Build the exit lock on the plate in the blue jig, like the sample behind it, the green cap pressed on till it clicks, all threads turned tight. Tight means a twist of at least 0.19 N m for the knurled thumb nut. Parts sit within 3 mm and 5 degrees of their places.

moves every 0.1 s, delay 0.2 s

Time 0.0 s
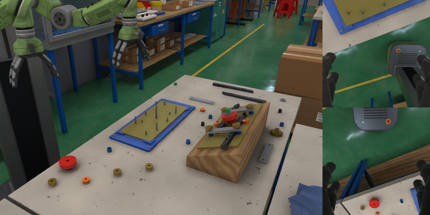C527 R385595494500600500579500562126t518426647i518574647m482574647r482426647e313554510 L468594548500600500421500439126t518574647i518426647m482426647r482574647e397553568

R499500500 L499499500
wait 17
R500498500 L501499501t500499500i500501500m500501500r500499500
R507491499t500506500i500494500m500494500r500506500 L510493500500504500500t500494500i500506500m500506500r500494500
R516483497t500512500i500489500m500489500r500511500e520494496 L522488499500509500500t500488500i500512500m500512500r500488500
R529478494t500511500i500489500m500489500r500511500e533491493 L537489501500518500500t500489500i500512500m500512500r500488500
R539475492t500509499i500490499m500490499r500511499e541485491 L549492504500527500500t500491500i500511500m500511500r500489500
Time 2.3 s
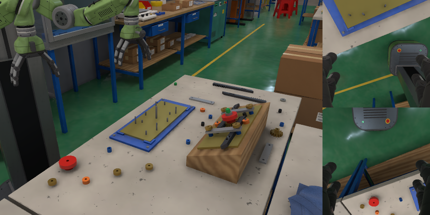C527 R387592494500600500579500562124t518430647i518570647m482570647r482430647e314553509 L471592548500600500418500442124t518570647i518430647m482430647r482570647e399553568

R540474492t500506500i500489500m500489500r500511500 L553492510500538499500t500494500i500511500m500511500r500489500e548493495
R535476493t500505500i500489500m500489500r500511500e521489496 L552491516500547499500t500495500i500511500m500511500r500489500e544484499
R526481495t500506500i500488500m500488500r500512500e527486494 L549490519500551499500t500495500i500511500m500511500r500489500
R516486497t500507500i500489500m500489500r500511500 L546489519499552498500t500493500i500511500m500511500r500489500e545490502
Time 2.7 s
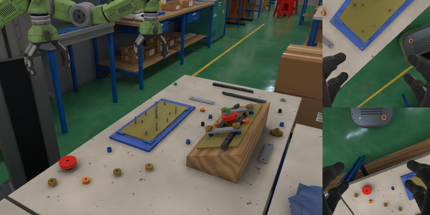C527 R403582490499600500579500561098t518442647i518556647m482556647r482444647e330547506 L492589551499600500401499485098t518558647i518445647m482445647r482555647e417550565

R506492499t500508500i500489500m500489500r500511500 L546488518499552498500t500492500i500511500m500511500r500489500
R500497500t500508500i500488500m500488500r500512500 L547488517500552498500t500491500i500512500m500512500r500488500
Rt500508500i500488500m500488500r500512500 L548490516500551498500t500491500i500512500m500512500r500488500
R499500500t500509500i500488500m500488500r500512500 L548490515500550498500t500491500i500512500m500512500r500488500
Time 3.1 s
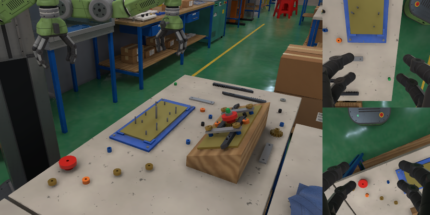C527 R410577489500600500579500561076t518450647i518543647m482543647r482457647e339541504 L513585558499600500419499559076t518550647i518458647m482458647r482542647e437543566

Rt500509500i500488500m500488500r500512500 L544491514500546498500t500492500i500512500m500512500r500488500
Rt500510500i500488500m500488500r500512500 L537493513500540498500t500490500i500513500m500513500r500488500
Rt500512500i500489500m500489500r500507500 L526496510500531498500t500488500i500506500m500506500r500494500
Rt500512500i500494500m500494500r500506500 L517498507500521497500t500488500i500506500m500506500r500494500
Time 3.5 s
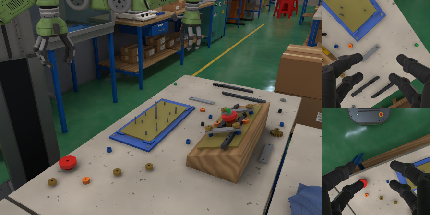C527 R410577489500600500579500562052t518461647i518529647m482529647r482471647e339542504 L534582565498600500477500597052t518539647i518472647m482472647r482528647e457536568

Rt500512500i500496500m500496500r500504500 L508500503500511498500t500487500
Rt500502499i500495499m500495499r500505499 Lt500497499i500507498m500507498r500493498
Rt500505498i500490497m500490497r500511497 Lt500498500i500501500m500501500r500499500
Rt500504500i500500499m500500499r500501500 L498499500t500498500
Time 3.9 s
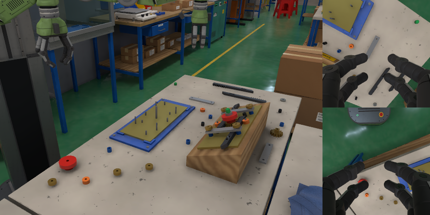C527 R410577489500600500579500562029t518475647i518521647m482521647r482479647e339542504 L541581567499600500504500600029t518524647i518479647m482479647r482521647e464529569

Rt500505500i500497499m500497499r500504499 L498499500500500499500
Rt500499501i500505501m500505501r500495501 Lr500501500
R497499501t500499500i500502501m500502501r500498500
Rt500501500i500504501m500504501r500496501
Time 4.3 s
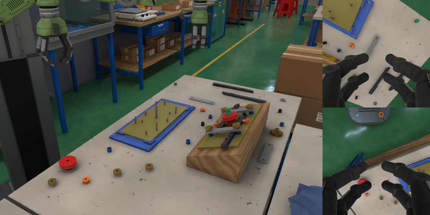C527 R410577489500600500579500561021t518479646i518516645m482516645r482484646e339542504 L541582567500600500504500600026t518522647i518480647m482480647r482521647e464529569

Rt500502500
R498499500
hold
hold
B500502499
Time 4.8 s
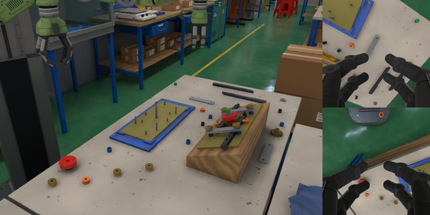C527 R409577489500600500579500562024t518480646i518520646m482520646r482480646e339542504 L541582567500600500504500600026t518521647i518480647m482480647r482521647e464530569

B502506495
B504513490
B506520485
B507526480
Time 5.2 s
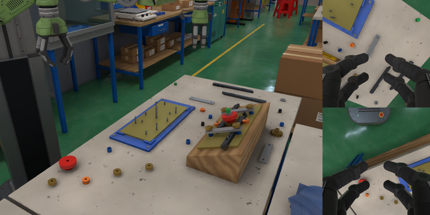C527 R410577489500600500579500561024t518480646i518520646m482520646r482480647e339542505 L542581566500600500505500600026t518521647i518480647m482480647r482521647e465529569

B509532475
B511538471
L499499501 B513543468
B514546465
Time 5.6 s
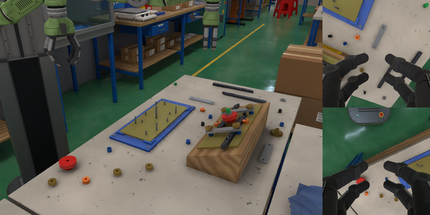C527 R418577489500600500583500555024t518480646i518520646m482520646r482480647e347542509 L554582557500600500511500599026t518521647i518480647m482480647r482521647e476529565

B515549462
B516552460
B516554459
B516554458
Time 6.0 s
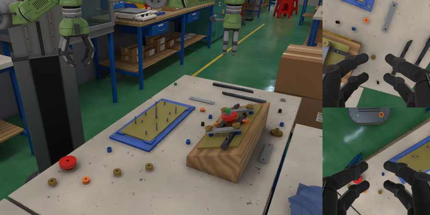C527 R430577488500600500589500546024t518480646i518520646m482520646r482480647e361542515 L574582540500600500522500597026t518521647i518480647m482480647r482521647e496529558

B516554459
B516553460
B516551461
B515548462
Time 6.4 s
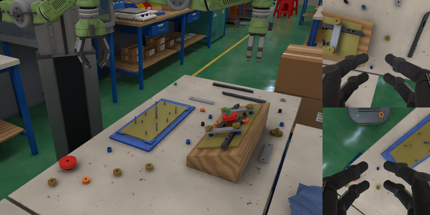C527 R444577485500600500594500534024t518480646i518520646m482520646r482480647e379542520 L593582519500600500534500594026t518521647i518480647m482480647r482521647e518529546

B513545465
B512540469
B511535473
B509530477
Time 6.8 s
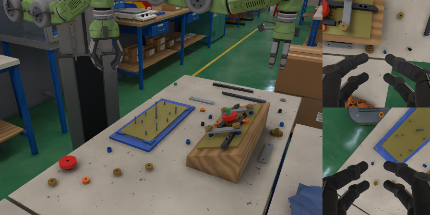C527 R456577480500600500597500524024t518480646i518520646m482520646r482480647e395542523 L608582497500600500545500589026t518521647i518480647m482480647r482521647e536530533

B506524482
B504517487
B503510492
hold
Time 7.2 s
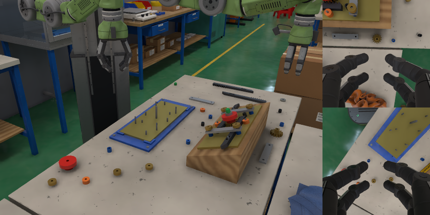C527 R463577477500600500598500517024t518480646i518520646m482520646r482480647e405542524 L615582484500600500550500586026t518521647i518480647m482479647r482521647e547530523

hold
hold
hold
hold
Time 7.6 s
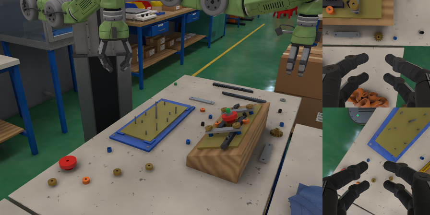C527 R463577477500600500599500517024t518480646i518520646m482520646r482480647e407542524 L615581483500600500551500586026t518521647i518480647m482479647r482521647e549530521

hold
hold
hold
hold
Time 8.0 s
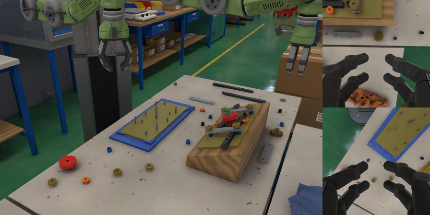C527 R463577477500600500599500517024t518480646i518520646m482520646r482480647e408542524 L616582483500600500551500586026t518521647i518480647m482479647r482521647e549529521

hold
R498501501 L498500501
R499505501e502505499 L499504501e501504499
R500510501e502511499 L499510502e501510500
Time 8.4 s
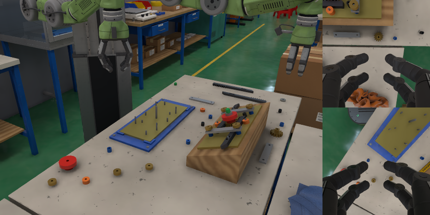C527 R463577477500600500599500517024t518480646i518520646m482520646r482480647e408542524 L615582483500600500551500586026t518521647i518480647m482479647r482521647e549530521

R499516501e502516499 L498516502e501516500
R499520501e501520499 L498520501e500518500
R498524501e501524499 L498522501e500520499
R498524501e501524499 L498522501e501521499
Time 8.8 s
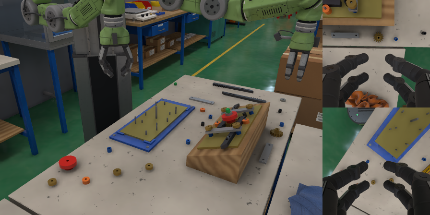C527 R463583477500600500599500517024t518480646i518520646m482520646r482480647e408546524 L616588483500600500551500586026t518521647i518480647m482479647r482521647e549534521

R498523501e501523499 L498522501e501522499
R499521501e502522499 L498520501e501521499
R499520501e502521499 L499519501e501520499
R499520501e502521499 L499520501e501520499
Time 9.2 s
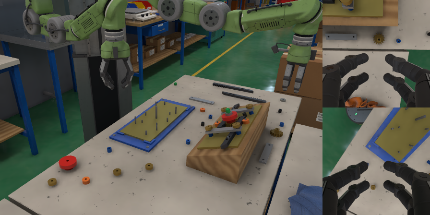C527 R463593477500600500599500517024t518480646i518520646m482520646r482480647e408557524 L615598483500600500551500586026t518521647i518480647m482479647r482521647e549544521

R498521501e501522499 L498520501e501521500
R498521501e501522499 L498520502e500521500
R499521501e501521499 L498520501e501520500
R499521501e502521499 L498520501e501520499
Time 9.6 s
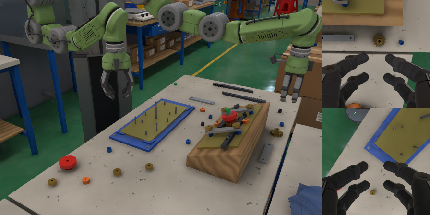C527 R463603477500600500599500517024t518480646i518520646m482520646r482480647e408566524 L616607483500600500551500586026t518521647i518480647m482479647r482521647e549553521

R499520500e502521499 L498520501e501520499
R499519500e501520499 L498519501e501520500
R499520501e501520499 L499519501e501519500
R498521501e501521499 L499519501e501519500
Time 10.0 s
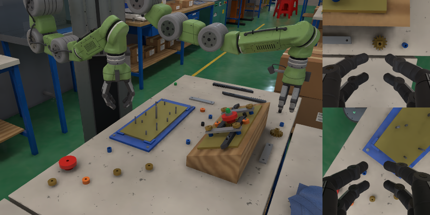C527 R463612477500600500599500517024t518480646i518520646m482520646r482480647e408576524 L615617483500600500551500586026t518521647i518480647m482479647r482521647e549563521

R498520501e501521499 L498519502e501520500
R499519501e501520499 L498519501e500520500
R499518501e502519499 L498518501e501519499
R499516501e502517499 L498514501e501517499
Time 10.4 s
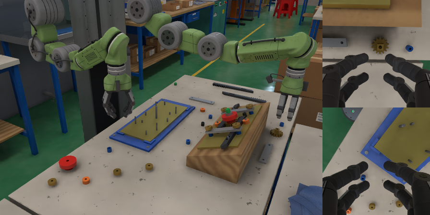C527 R463621477500600500599500517024t518480646i518520646m482520646r482480647e408585524 L615626483500600500551500586026t518521647i518480647m482479647r482521647e549572521

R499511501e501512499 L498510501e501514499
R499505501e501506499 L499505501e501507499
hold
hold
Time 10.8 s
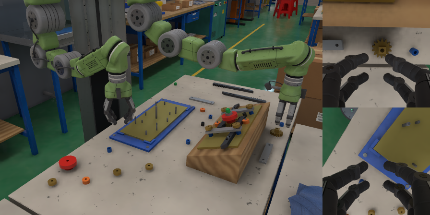C527 R463627477500600500599500517024t518480646i518520646m482520646r482480647e408592524 L615632483500600500551500586026t518521647i518480647m482479647r482521647e549579521

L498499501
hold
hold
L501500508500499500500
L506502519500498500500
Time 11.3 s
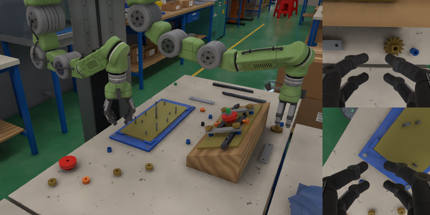C527 R463627477500600500599500517024t518480646i518520646m482520646r482480647e408592524 L616632483500600500551500586026t518521647i518480647m482479647r482521647e549580521

L507507524500497500500
L506512521
L503511513500499500500
L501505506
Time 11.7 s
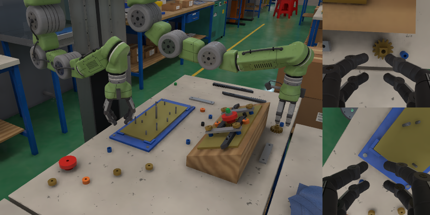C527 R463627477500600500599500517024t518480646i518520646m482520646r482480647e408592524 L618635490500600500548500588026t518521647i518479647m482479647r482521647e550581525

hold
hold
hold
hold
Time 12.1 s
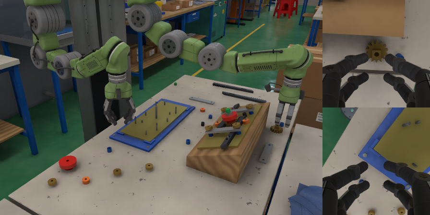C527 R463627477500600500599500517024t518480646i518520646m482520646r482480647e408592524 L619637492500600500548500588026t518521647i518479647m482479647r482521647e550583526

hold
L497498501
hold
L498498501
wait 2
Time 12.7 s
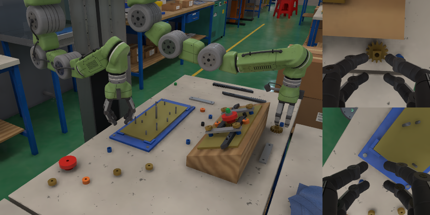C527 R463627477500600500599500517024t518480646i518520646m482520646r482480647e408592524 L619637492500600500548500588026t518521647i518479647m482479647r482521647e550583526

L499504501
L500510501500499499500
L500512501
L499511501t500497500i500503500m500503500r500497500
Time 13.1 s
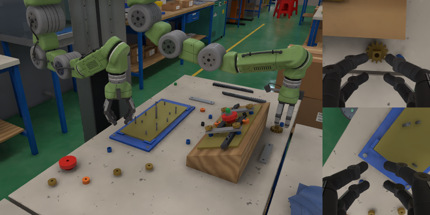C527 R463627477500600500599500517024t518480646i518520646m482520646r482480647e408592524 L619638492500600500548500588026t518521647i518479647m482479647r482521647e550583526

L498507501t500498499i500503499m500503499r500497499
L498504501t500494498i500509497m500509497r500492498
Lt500495500i500505500m500505500r500496500
Lr500497501
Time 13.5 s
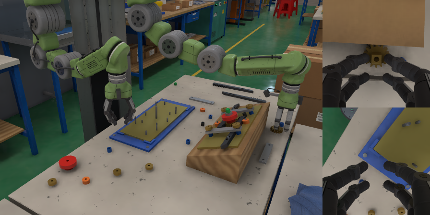C527 R463627477500600500599500517024t518480646i518520646m482520646r482480647e408592524 L619643492500600500547500588022t518519646i518482646m482482646r482519646e550585526

Lt500497501i500497501m500502501r500498501
Lt500502500m500503500r500496500
Lt500497499i500505499m500504499r500496499
Lt500492497i500513496m500510496r500491496
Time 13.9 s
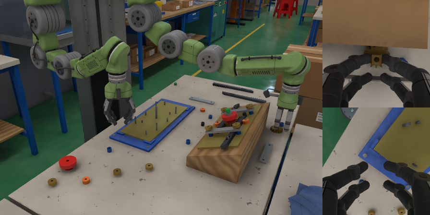C527 R463627477500600500599500517024t518480646i518520646m482520646r482480647e408592524 L619643492500600500547500588015t518515647i518484647m482487646r482514647e550585526

Lt500487495i500520493m500516493r500485493
L498497501t500487495i500519492m500514493r500486493
L499486501r500489495
L499477501m500510495
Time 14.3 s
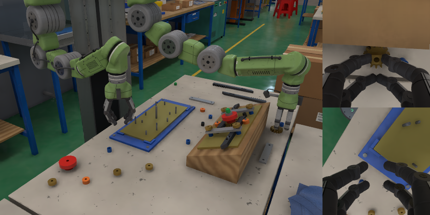C527 R463627477500600500599500517024t518480646i518520646m482520646r482480647e408592524 L619643492500600500547500588011t518514646i518487646m482495644r482507644e550586526

L499481501
L498492502
L498497501
hold
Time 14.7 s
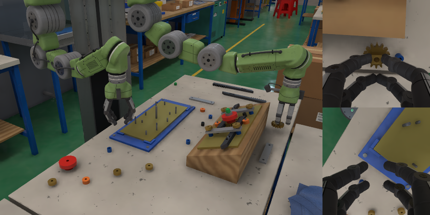C527 R463627477500600500599500517024t518480646i518520646m482520646r482480647e408592524 L619637492501600500547500588011t518514646i518487646m482495643r482506643e550584526

hold
R498495501 L498494501
R498488501e501489499 L498487501e502488499
R499481501e502482499 L499479501e502479499
R499475501e502476499 L499473501500500500500e502475499
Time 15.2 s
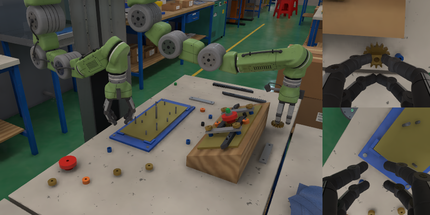C527 R463627477500600500599500517024t518480646i518520646m482520646r482480647e408592524 L619636492500600500547500588011t518514646i518487646m482495643r482506643e550583526

R499475501e502475499 L498473502e502476499
R499476501e501477499 L498474501e501476500
R499477501e501478499 L498477501e501476500
R498477501e501477499 L498476501e501476500
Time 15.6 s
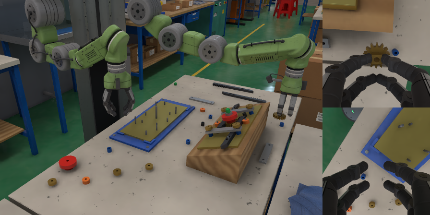C527 R463617477500600500599500517024t518480646i518520646m482520646r482480647e408582524 L619626492500600500547500588011t518514646i518487646m482495643r482506643e550574526

R498477501e501477499 L498475501e501475500
R499477501e502478499 L498476501e501476500
R499479501e502480499 L498479501e501478500
R499484501e501484499 L499483501e501480500
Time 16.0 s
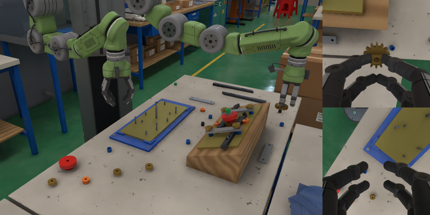C527 R463607477500600500599500517024t518480646i518520646m482520646r482480647e408572524 L619616492500600500547500588011t518514646i518487646m482495643r482506643e550564526

R498492501e501491499 L498490501e501487500
L498496501
hold
hold
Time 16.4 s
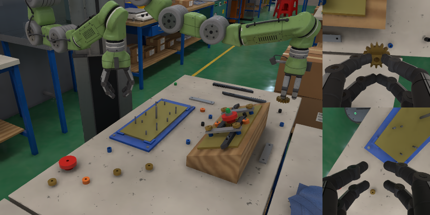C527 R463600477500600500599500517024t518480646i518520646m482520646r482480647e408565524 L619610492500600500547500588011t518514646i518487646m482495643r482506643e550557526

hold
R497494489500503500500 L487491499500501500500
R492491476500507500500 L473485496
R477496468500511500500 L458486492500501500500
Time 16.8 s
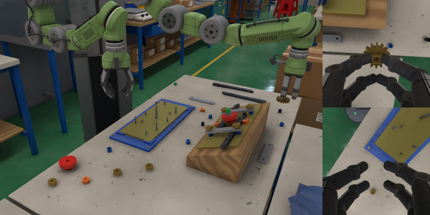C527 R463601477500600500599500516024t518480646i518520646m482520646r482480647e408565524 L619610492500600500547500588011t518514646i518487646m482495643r482506643e550557526

R460503466500514500500 L446490489500502500500
R448506469499516499500 L438492488500503501500
R442507474499517499500 L435492488500503502500
R440507478499518500500 L434495487501503502500
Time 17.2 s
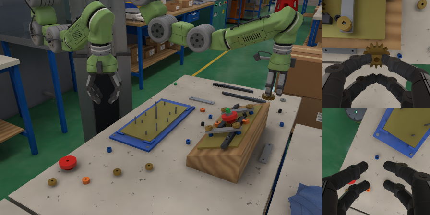C527 R451600462500600501600500498024t518480646i518520646m482520646r482480647e406564518 L600605488502600500550499587011t518514646i518487646m482495643r482506643e538565527

R440507480499518501500 L435498487501502502500
R439508481500518501500 L436499486501502502500
R439508483500517501500 L436500485500503502500
R444507485500516501500 L435504485500503502500
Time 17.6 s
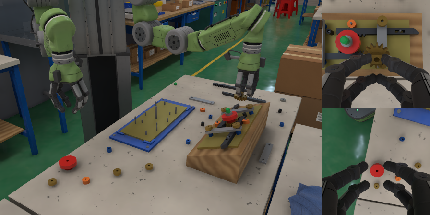C527 R425603452501600500596499471024t518480646i518520646m482520646r482480647e397568518 L572603482502600500553500585011t518514646i518487646m482495643r482506643e519568529

R452507487499514501500 L435507485501502501500e465494511
R464508491499511501500 L436508485501502501500e469497509
R475507494499508501500e496504498 L436508485500503502500e474506507
R487504497e497502498 L436509485500503502500
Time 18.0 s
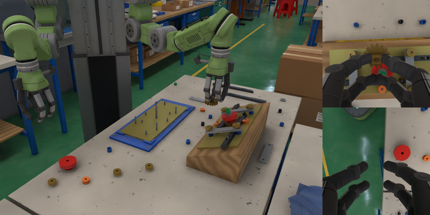C527 R403607445501600500587499451024t518480646i518520646m482520646r482480647e390571517 L545605475502600500556499583011t518514646i518487646m482495643r482506643e502568534

L437508485500502501500
R500500501500500500500 L436508485500502501500
L436508486500502501500
R500499502 L435508490500502502500
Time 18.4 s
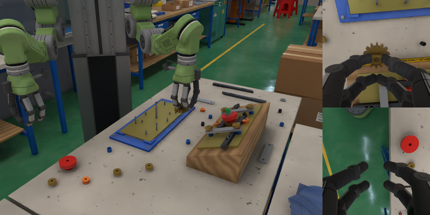C527 R398609444500600500584500446024t518480646i518520646m482520646r482480647e388572516 L518609468501600500559499581011t518514646i518487646m482495643r482506643e492570537

L435508493500503502500
L435508499500503501500
L436508504500502501500
L441508507500502501500
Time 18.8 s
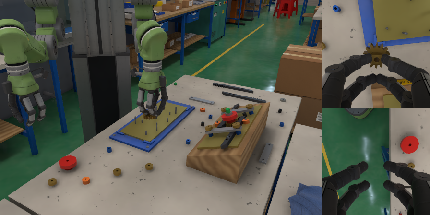C527 R398609444500600500584500446024t518480646i518520646m482520646r482480647e388572516 L490613464501600500562499578011t518514646i518487646m482495643r482506643e484570538

L449508507500502501500
L462508505
L475507504500501502500
L487505503
